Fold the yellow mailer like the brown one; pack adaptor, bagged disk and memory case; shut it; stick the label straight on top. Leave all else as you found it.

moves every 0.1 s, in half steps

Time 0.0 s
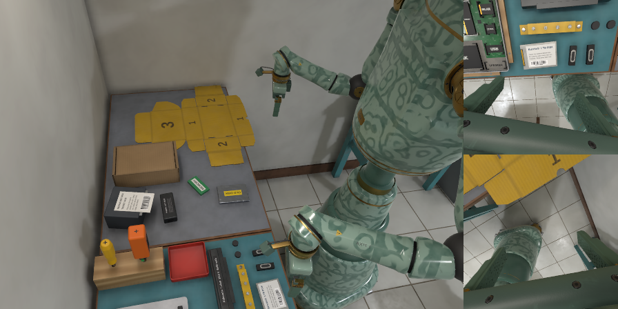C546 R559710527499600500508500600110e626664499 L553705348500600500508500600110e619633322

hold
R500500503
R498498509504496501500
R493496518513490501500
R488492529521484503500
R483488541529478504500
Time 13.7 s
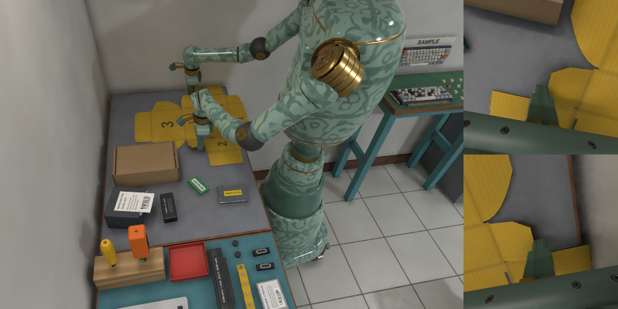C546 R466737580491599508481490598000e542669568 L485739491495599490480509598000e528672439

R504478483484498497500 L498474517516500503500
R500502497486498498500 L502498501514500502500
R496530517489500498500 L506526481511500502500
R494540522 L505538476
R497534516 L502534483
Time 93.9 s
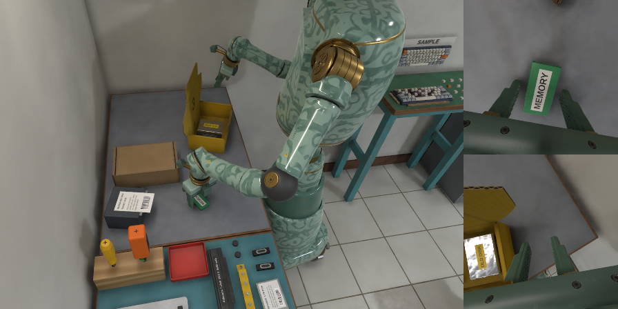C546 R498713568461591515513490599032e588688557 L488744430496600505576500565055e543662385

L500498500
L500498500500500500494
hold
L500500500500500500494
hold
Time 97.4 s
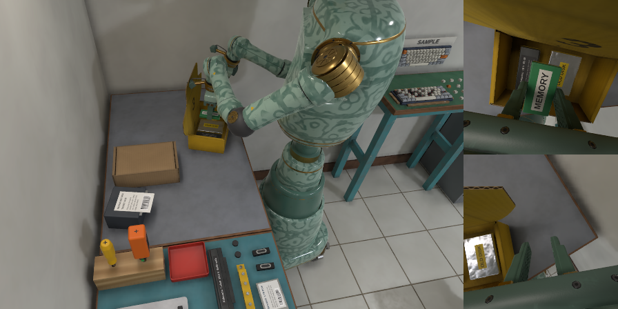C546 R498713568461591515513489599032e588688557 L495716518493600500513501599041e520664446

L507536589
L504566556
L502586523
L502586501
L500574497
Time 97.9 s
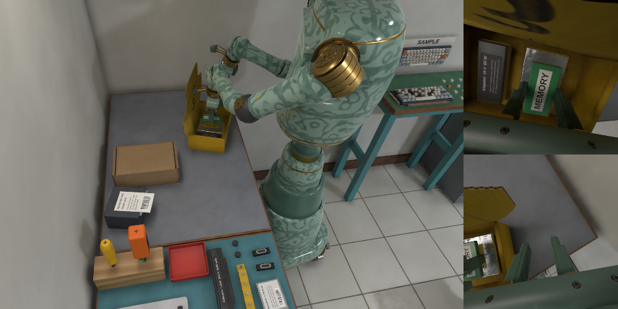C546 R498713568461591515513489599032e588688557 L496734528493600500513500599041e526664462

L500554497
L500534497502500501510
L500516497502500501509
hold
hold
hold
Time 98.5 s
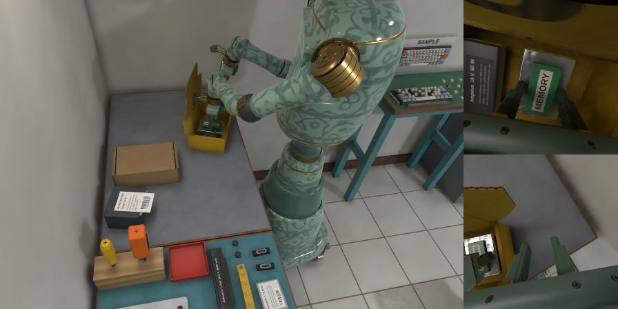C546 R498713568461591515513490599032e588688557 L495740528493600501513500599050e528665464

hold
L500476500
L500450500
L500428500
L501420498
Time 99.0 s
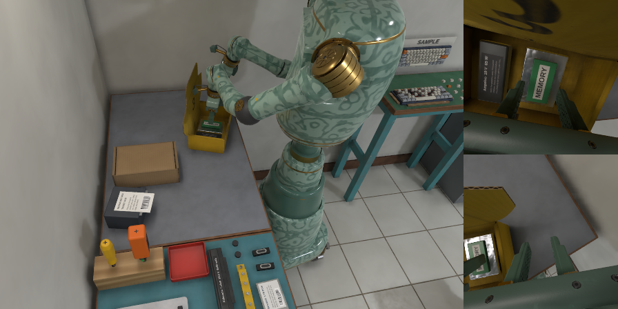C546 R498713568461591515513490599032e588688557 L496729528493600502513499599050e526665460

L500420500e479488487
L500430500
L500458500
hold
hold
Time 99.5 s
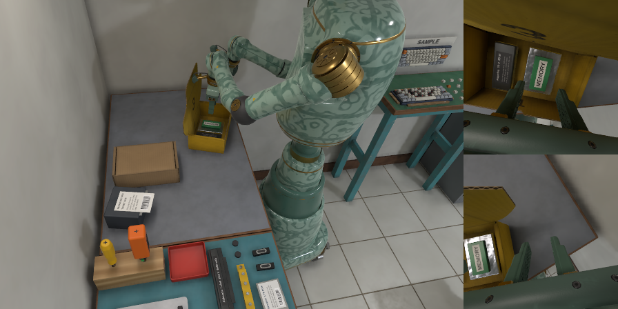C546 R498713568461591515513490599032e588688557 L496718528493600501513500599050e523663458

hold
B498502500
B491509500
B483518500
B476524500
B473527501
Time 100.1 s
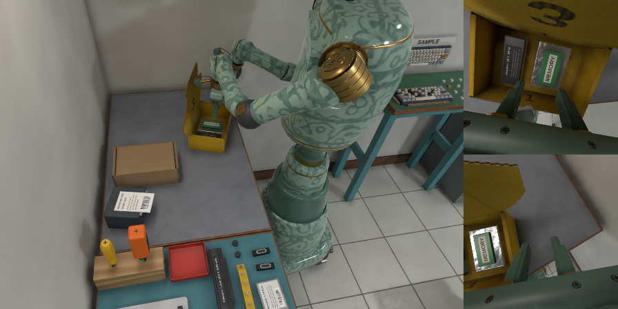C546 R503713561461591515513490599032e593688550 L501718521493600501513500599050e528663451

L501498498 B475525501
B481519500
B490510500
hold
hold
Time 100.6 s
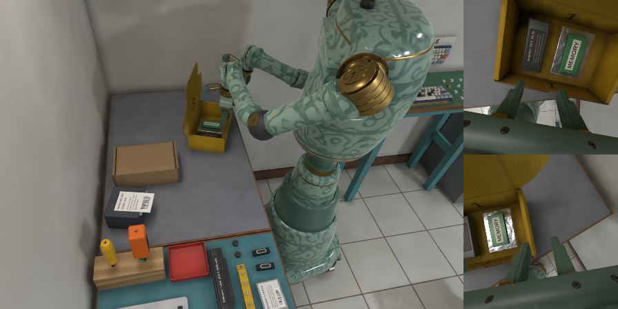C546 R510713551461591515513489599032e600688541 L508717511492600501513500599050e535663442

hold
hold
hold
hold
hold
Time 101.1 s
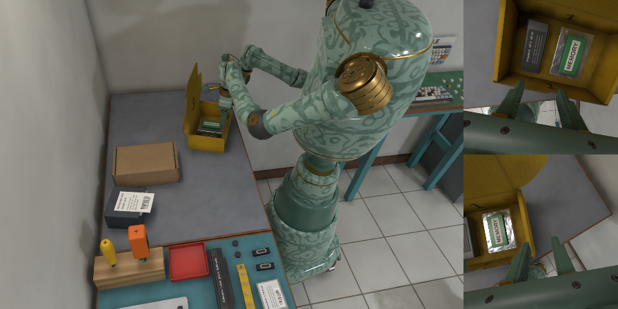C546 R510713551461591515513489599032e600688541 L508717511493600501513500599050e535663442

R500488506500484497500 L498490485505514504500
R504474511501470496500 L496480468510528506497
R502470513500464494500 L496476459510534506500
R501470514500462494500 L494476461510536506500
R501470514500462494500 L496478462510534506500
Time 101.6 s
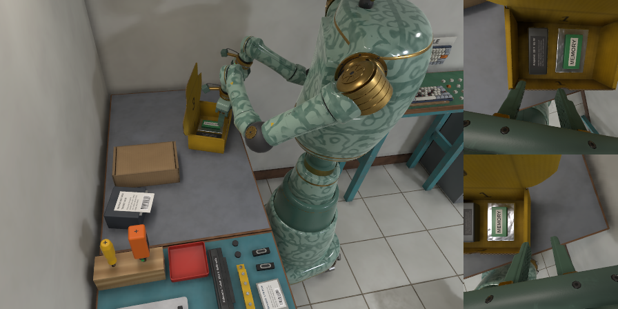C546 R510708554462592505488489599032e597687547 L507713504489599511536494593047e533665429

R502472515500464494500 L494478461510534506500
R501470514500464494500 L494478461510534506500
R498472514500462494500 L494478461512536508497
R494472516500464494500 L496478462512534508500
R490474515498464493500 L496476462509534508500
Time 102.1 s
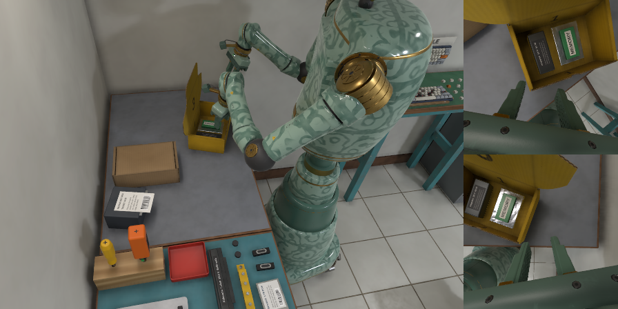C546 R510700558467594493455491589032e591685554 L505707494488596525563488576047e533665411

R487474515498464493500e466478558 L494476461509534508495
R483476514500462494500e471470576 L493476462510534506500
R481480513500462494500e471464578 L493478462510536506500
R477484512498464496500e469460569 L489478464512536508494
R475486510498464496500e466460558 L485478466512534508500
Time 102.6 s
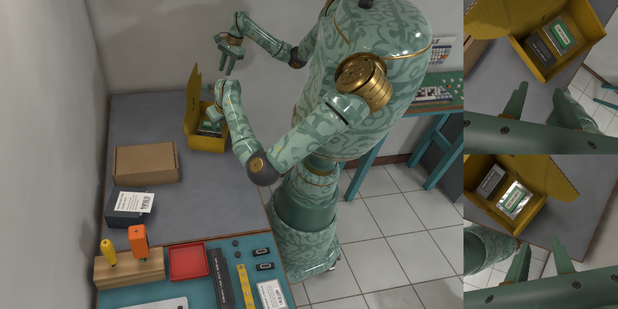C546 R505695562476596483428495569032e582677571 L503701484491592538585488551040e534662396

R474488509500464494500e462460547 L479478466512534508500
R472490508500464494500 L472480471510534506500
R469492508498462496500 L467482477510534506500
R469494508498462496500 L463486481512534508500
R469494505500464494500e454464513 L459488486512536508497
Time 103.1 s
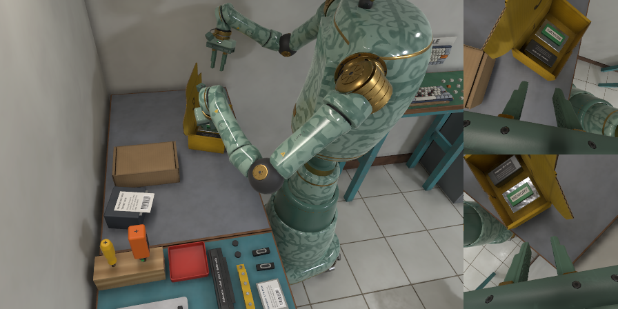C546 R497692564488596476408499540032e570668578 L496696477498587549597490521040e534659388

R469494505500464494500e454462510 L458490490512536508500
R468494506500466494500e453464502 L456490496512534508500
R459496504500472497500e447470485 L453492496509532508500
R449498501501482498500 L449492498508530507496
R450502493 L439494500506518505500
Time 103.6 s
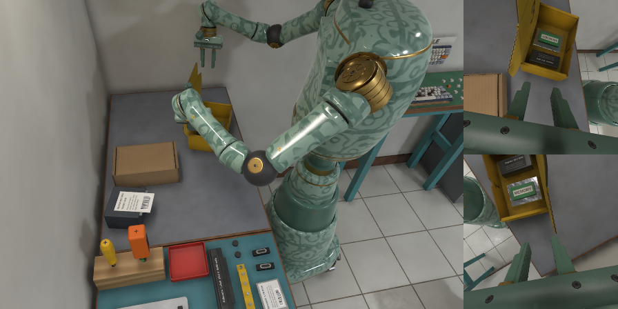C546 R487691565500597474401504514032e557659577 L483694475510583556599496489033e529656393

R458504487 L432496507503506503500
R475502492 L442500515
L460504518
R502500501 L481504513
hold
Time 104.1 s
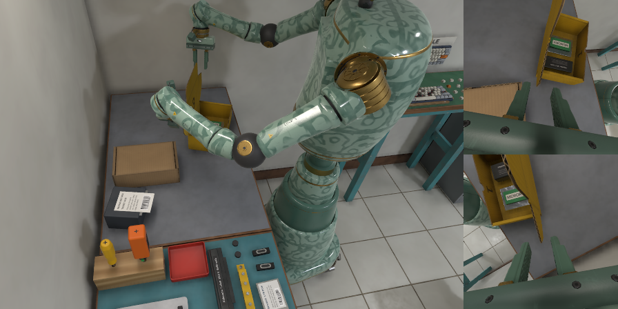C546 R481692564500597474401503514032e551657572 L471694478511582557599496486033e523652404

hold
hold
R501518496 L504516511
R502536491 L506530524
R503544487 L508536528
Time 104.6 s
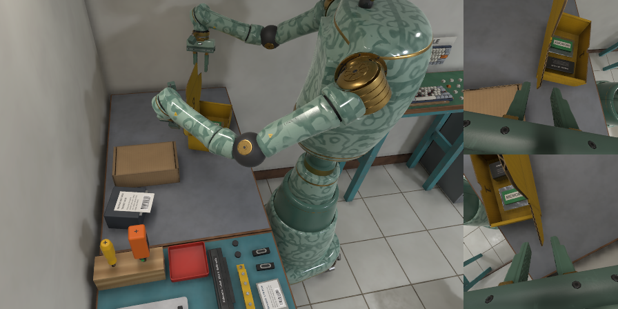C546 R481696563500597474401504514032e552658571 L471698480510582556599497487033e524653406

R501540487 L506534524498500499500
R502534489498500499500 L504530520
R501526493 L504522514500500500500
R501514496 L503512508
hold
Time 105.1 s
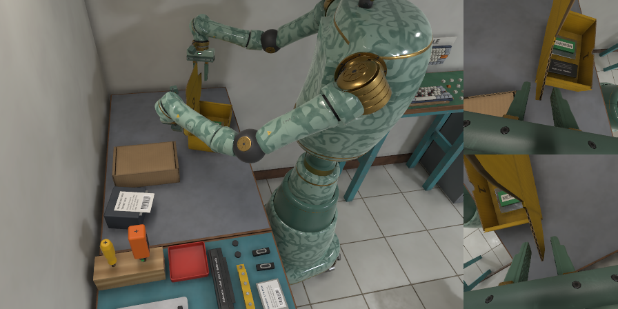C546 R481704560501596474401504514032e553661569 L472705485511582556599496487033e524655411

hold
R502500501502500501496 L500500500500500500496
R502500501 L500500500
R501500498500500500496 L502498501500500500496
R501498498
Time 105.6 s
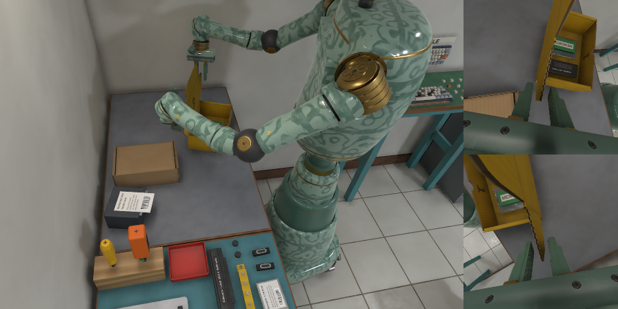C546 R481704560500597474401504514024e553661569 L472705485511582556599496487025e524655411

R500498500500500500496 L501498498500500500496
hold
R502500501500500500496 L500500500500500500496
hold
R501498498500500500496 L503498500500500500496
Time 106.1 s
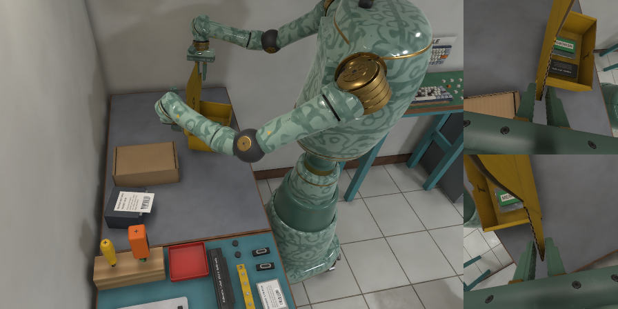C546 R481704561500597474401504514016e553661569 L472705485511582556599496487017e524655411

R501498498 L503498500
R501498498500500500497 L501500498500500500497
L500500500
R500500500500500500497 L500498500500500500497
hold
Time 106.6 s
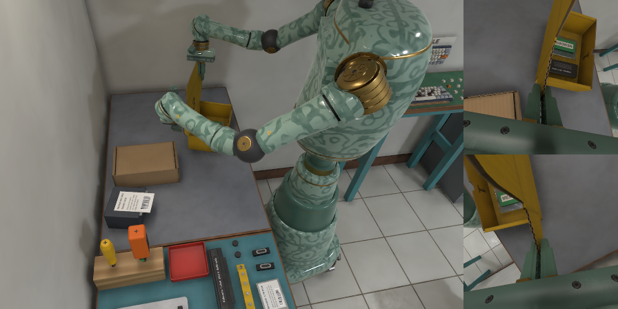C546 R481704560500597474401504514003e553661569 L472705485511582556599496487004e524655411

L501498498500500500497
hold
R503500500500502500497 L503500500500498500500
R510500498501516498500 L508500499499484502500
R517498496503530500500e528524501 L517498499499468502500
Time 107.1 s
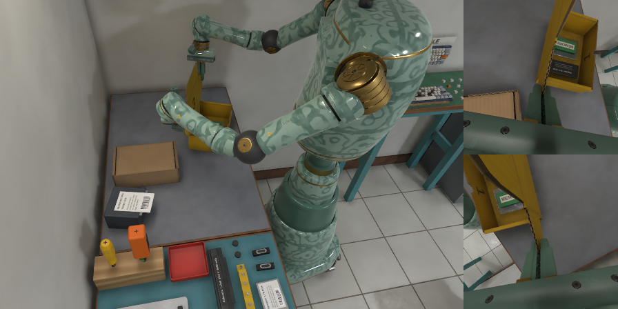C546 R481704560499597474402504518002e554662569 L472705485508582556600496492002e525656409

R521498494504538501506 L521498500500462503506
R521498494504540501500 L521500500500462503500
R519498493503540500500 L519500503500462503500
R518500492503540500500 L520500504499460502500
R516500490504540498500 L522500506500460500500
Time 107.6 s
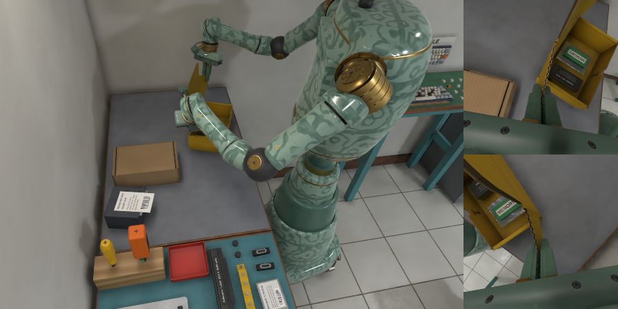C546 R486704559489597479414501552003e563669570 L477704485485582555596499528002e532662400

R516498488503540500500 L519500506502460501500
R516498488503540500500 L519500509500462503500
R515500486501540498500e517518486 L518500510500462503500
R513500485501540498500 L518502510500460503500
R513500485500540500500 L516502512500462503500
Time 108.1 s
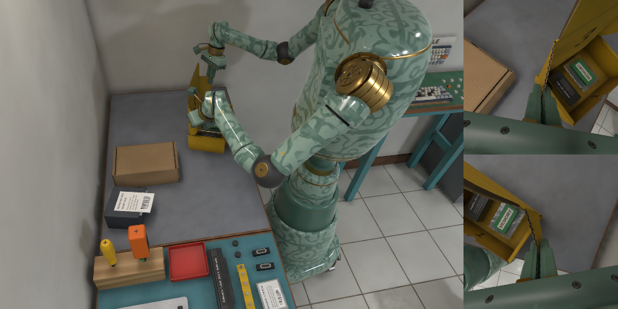C546 R490704556482598487439500580003e569673568 L482704487465582546579501561003e539668400

R512500484500540500500 L516502512499462502500
R510500485501540498500 L515502513500462500500
R509498484501538498500 L514504515502460501500
R509498484500538500500 L514504515500462503500
R507500482500540500500 L512504516500462503500
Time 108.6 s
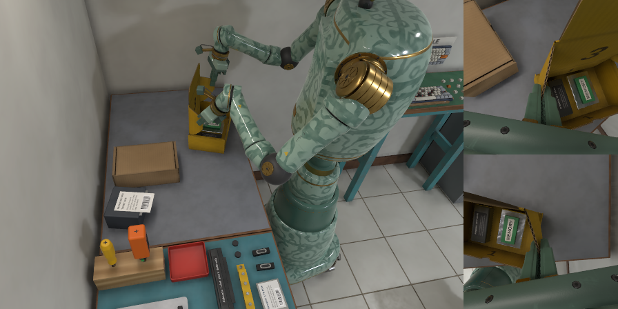C546 R493704551478597495472499596003e572677564 L485704490449580531552500585003e546675410

R504500483498540499500e501512466 L512504516499462502500
R504500483498540499500 L511504518500460500500
R503498481498540499500 L510504516500462500500
R502498483498540499500 L508506518502462501500
R502500483499536502510 L508506515500464503500
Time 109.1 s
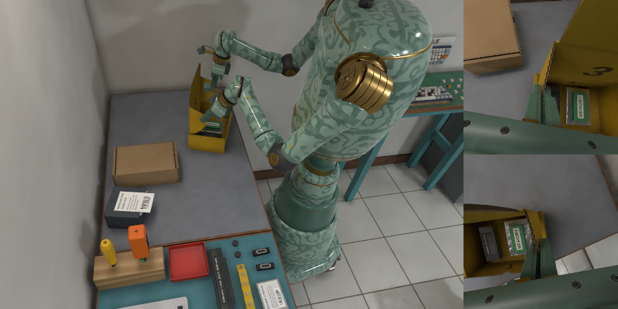C546 R494705547478597502509500600003e573680555 L487704495440579512518500598003e553679426

R512506484501524511500 L513512509502476513500
R520512483502508523500 L518518500503492521500
R523516488502500528500 L521520497503500527500
R521516492503498530500 L520522496503502527500
R517518496503500530500 L517522496500500527500
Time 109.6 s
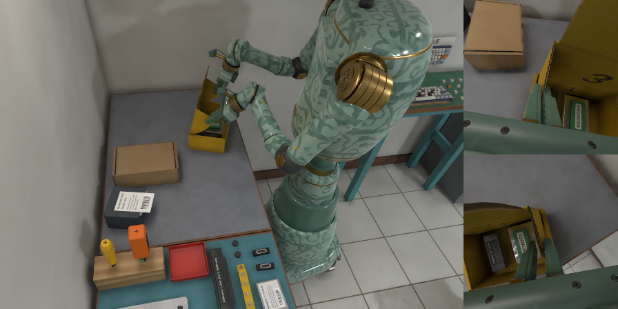C546 R498708544460591507519501598013e586683558 L492708496424565508508498600003e559682424

R517518496503500530500 L517524496500500527500
R517520496503500530500 L515526498502500525500
R517516496503498527509 L514524496502500525500
R523498501501498517500 L510518498500500516500
R529478507 Le495498496
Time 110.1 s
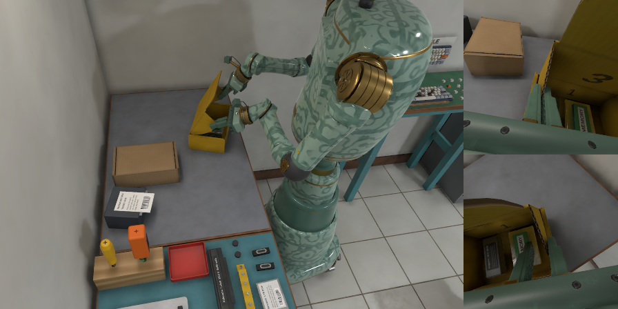C546 R503711543440579509518503598022e602683565 L495712495411545509509497600003e562684420

R538464512
R541460514501498498500
R528464522507486495500
R513472530514474493500
R502474534516466490500
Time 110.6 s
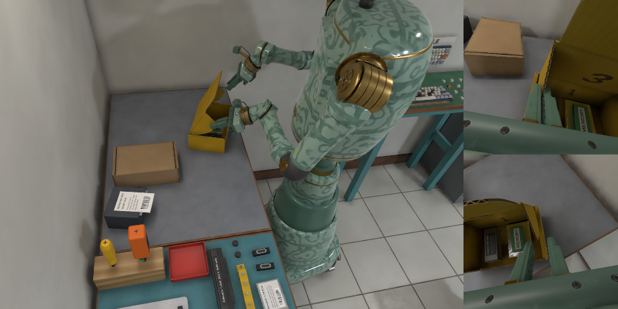C546 R510702548440580507508497600022e607679573 L496712495411545509508497600002e561683420

R498472533516466490500
R491468529516466490500
R485468524516466490500
R477468517516466490500
R472470510516466490500
